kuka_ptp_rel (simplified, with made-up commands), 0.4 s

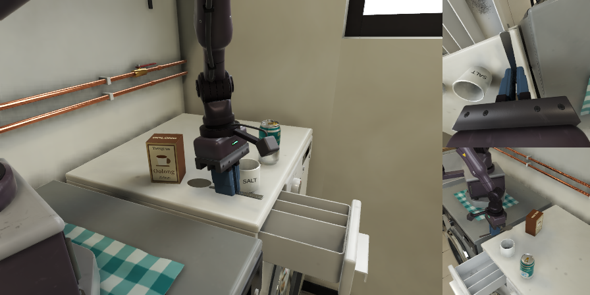R joints 36 54 38 115 -70 39 -47, 362 -43 56, 2 -11 -99, -99 -16 0, 7. Camera 15 -365 338, 66 64 -40, 68 -73 -3

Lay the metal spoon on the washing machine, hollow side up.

PTP_REL {A1 -2.52, A2 6.76, A3 0.23, A4 -2.54, A5 0.19, A6 -3.60, A7 -1.59}
GRIP(0.0)
